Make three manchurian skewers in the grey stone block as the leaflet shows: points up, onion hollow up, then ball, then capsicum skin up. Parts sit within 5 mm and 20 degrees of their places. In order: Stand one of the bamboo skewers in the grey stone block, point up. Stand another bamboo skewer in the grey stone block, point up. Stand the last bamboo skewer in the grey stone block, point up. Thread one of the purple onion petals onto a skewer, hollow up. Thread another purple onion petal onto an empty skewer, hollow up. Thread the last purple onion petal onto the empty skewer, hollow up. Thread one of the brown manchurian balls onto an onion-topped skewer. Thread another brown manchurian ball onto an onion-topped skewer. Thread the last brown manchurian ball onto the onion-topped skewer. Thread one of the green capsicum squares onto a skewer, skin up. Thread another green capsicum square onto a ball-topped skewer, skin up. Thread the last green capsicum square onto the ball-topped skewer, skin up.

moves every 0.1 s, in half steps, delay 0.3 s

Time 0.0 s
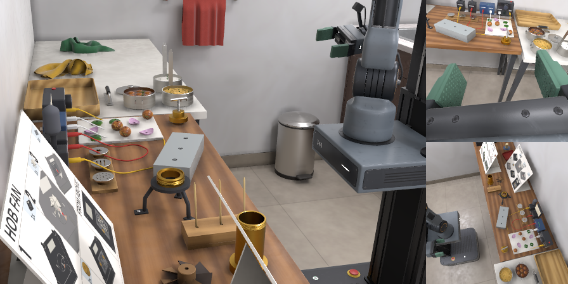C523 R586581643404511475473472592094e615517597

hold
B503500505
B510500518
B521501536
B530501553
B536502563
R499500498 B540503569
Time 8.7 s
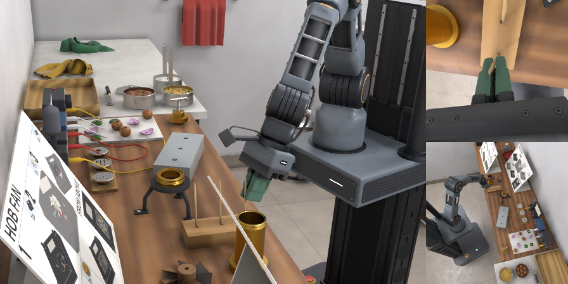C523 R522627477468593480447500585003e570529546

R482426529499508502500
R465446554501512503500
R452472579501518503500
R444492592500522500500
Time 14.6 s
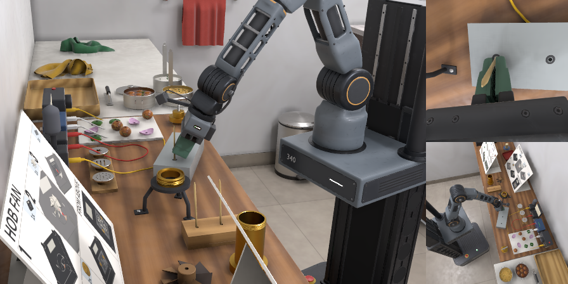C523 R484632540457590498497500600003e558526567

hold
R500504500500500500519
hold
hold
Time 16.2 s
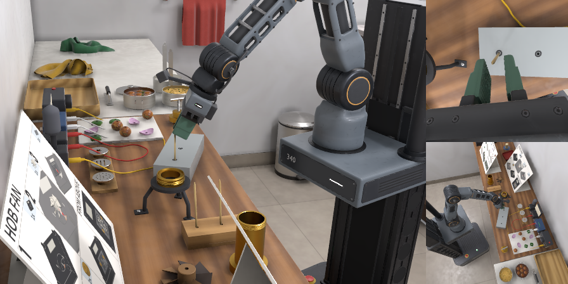C523 R484616539456590499497500600021e566522570

R540496400500492496500
R541504398500492496500
R543506395499492497500
R543506395499490497500
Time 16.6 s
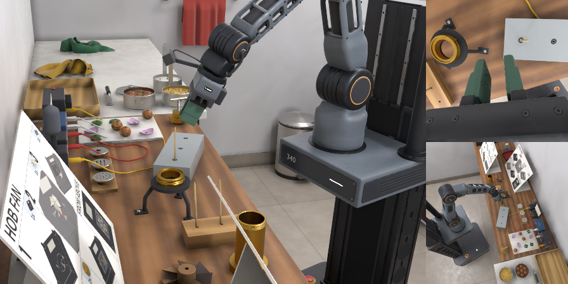C523 R489605525456590497493500600021e572520571

R542506397498492499500
R539506397498492499500
R540508400497492501500
R538512406497492501500
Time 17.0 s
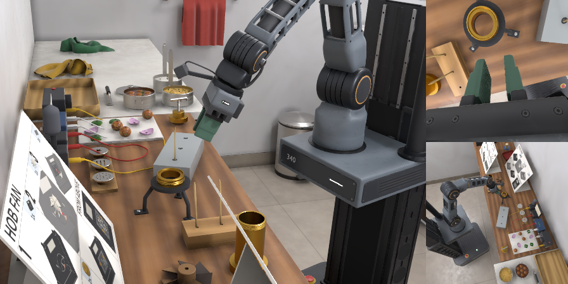C523 R498606504458591495487499599021e571522563

R533520419498494499500
R526528431
R521528447500496500500
R516526458500496500500
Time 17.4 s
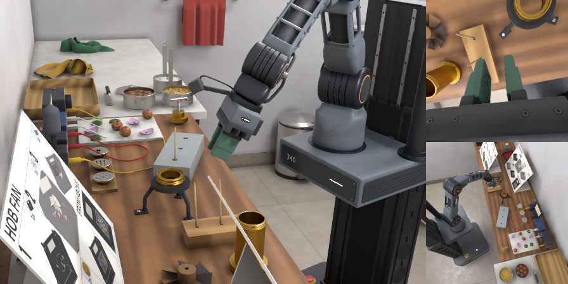C523 R506608484458590492482500598021e570525553

R509516477
hold
hold
R500498500
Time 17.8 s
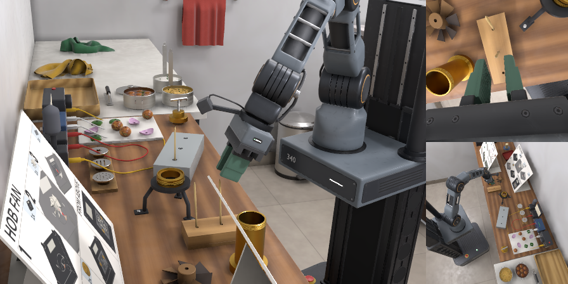C523 R510614473459591492480500598021e568530545

R500502500
R498512499501500494500
R497526501502500489500
R497542501501500491500
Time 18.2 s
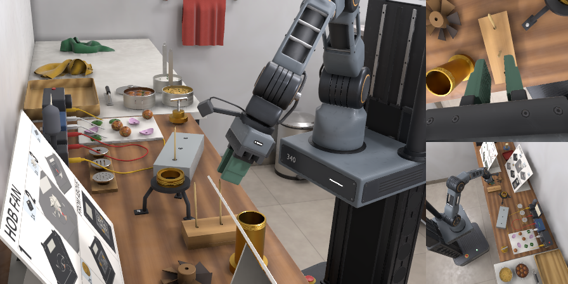C523 R510614473459591491480500598021e568530544

R500550500500500496500
R500550500
R500542500
R500526500
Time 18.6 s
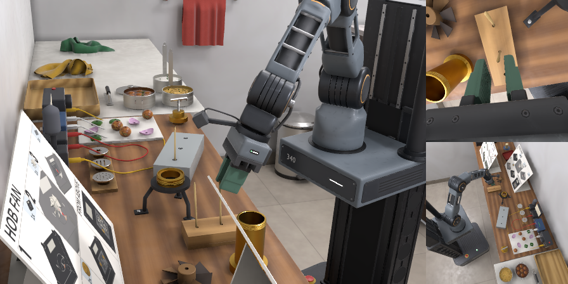C523 R510620473464593492480500598021e566532542

hold
R500500500
hold
R500498500500500500478
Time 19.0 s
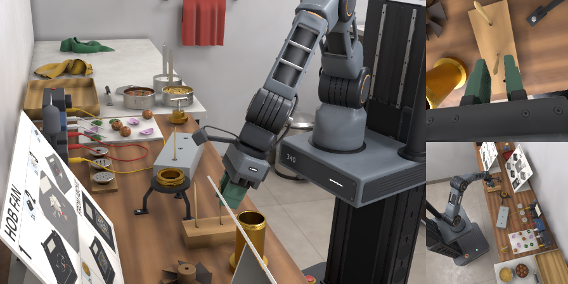C523 R510627473464593492480500598021e564535539

R500500500
hold
hold
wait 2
R500496500
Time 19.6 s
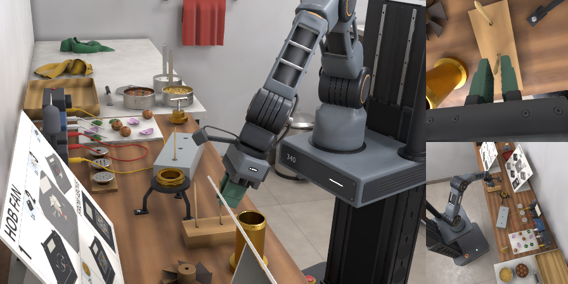C523 R510627473464593492480500598009e564535539

R499474502
R498448503
R495428516
R492424533500502500500
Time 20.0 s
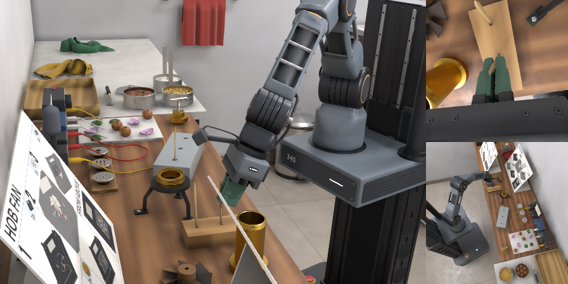C523 R510627473464593492480500598002e564535539

R482446564502508501500
R474472589502512501500
R468492607502512501500
R468498610499512502500
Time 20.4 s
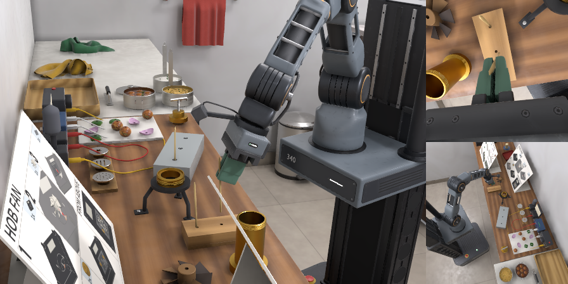C523 R509614476464593492480501598002e567530545

R468500610501514503500
R469500608501514503500
R468498610501514503500
R468498610501514503500
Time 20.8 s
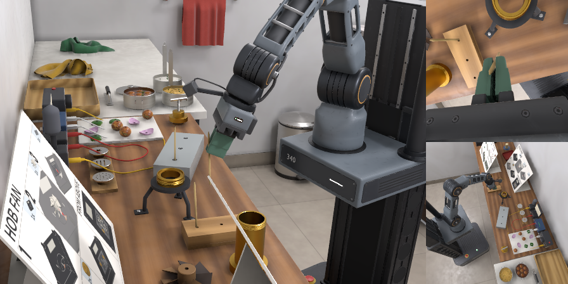C523 R503610496462593495488501599003e569524557

R467498611502514504500
R467500611502514504500
R468500610501514505500
R468500607500514507500
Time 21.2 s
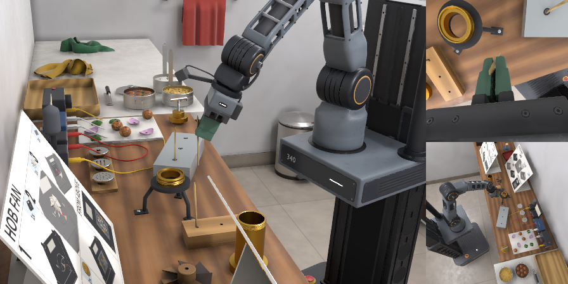C523 R497610519461592499498501600003e572521567

R469508601501512505500
R474518589501512503500
R481528566502508501500
R487530544503506499500
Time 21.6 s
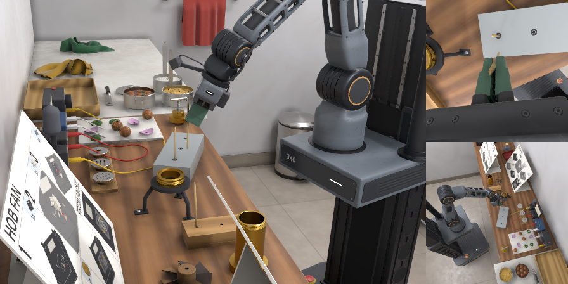C523 R490610541457590503508501600003e575519574

R492522521501502498500
R496510507
hold
hold
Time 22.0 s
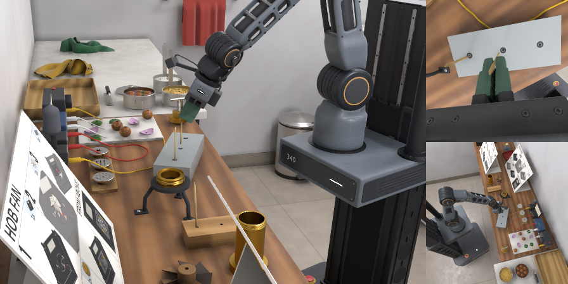C523 R486615556457590506514500599003e572519576

hold
R502502501
R503504499
R503506499
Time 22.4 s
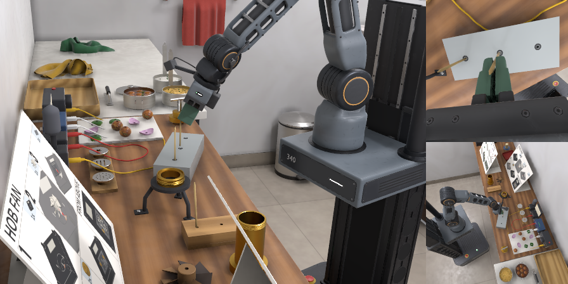C523 R486616557457590506514500599003e571520576

R500508500
R500512500
R500516500
R500524500
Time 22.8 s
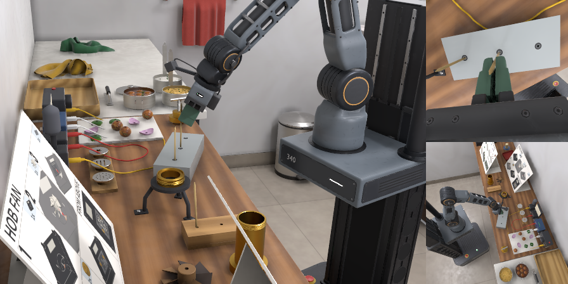C523 R486617557457590506514500599003e571520575

R500532500
R500536500
R500532500
R500520500
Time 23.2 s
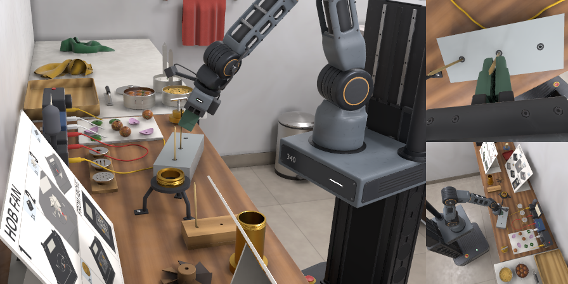C523 R486621557457590506514500599003e569520575

hold
hold
hold
R501506498500500500519
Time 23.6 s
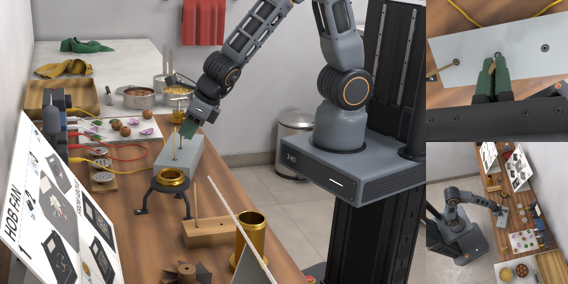C523 R486626557457590506514500599003e565522574

hold
hold
R500504500499500497500
hold
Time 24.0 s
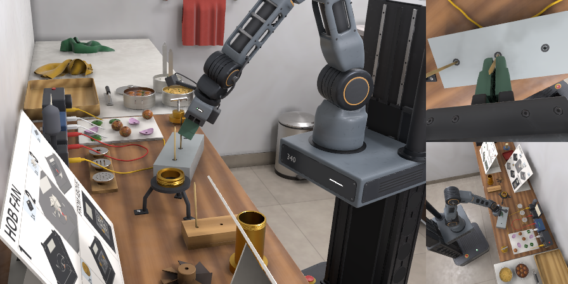C523 R486626557456590506514500599003e565522573

hold
R500500500
hold
R500496500
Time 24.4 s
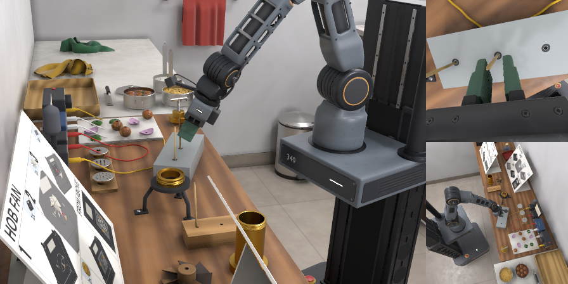C523 R486627557457590506514500599022e565522573

R500474500
R500448500
R500422496502500501500
R503412488502498501500
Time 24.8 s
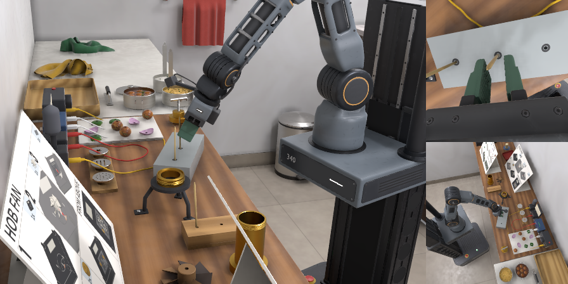C523 R486626557457590506514500599022e565522573

R507422458500494500500
R510444426498490499500
R513474402499488497500
R513494393500488496500
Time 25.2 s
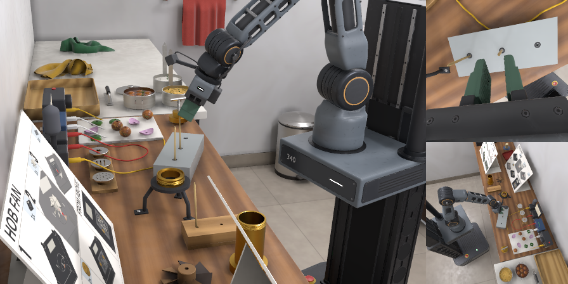C523 R486610555457590506513500599022e574519576

R514504392499488497500
R516506390498488499500
R516506390498486499500
R516506390498486499500
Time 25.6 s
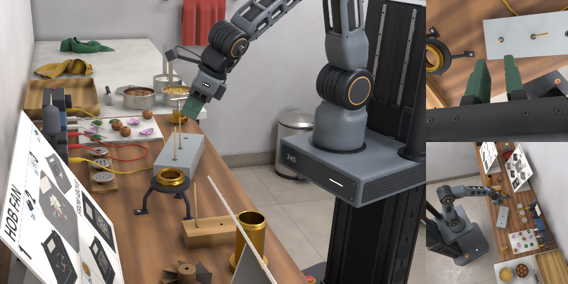C523 R489605535458591503505499600022e575519573

R515504392498488499500
R515504392500488500500
R514504389499488502500
R515506392499488502500
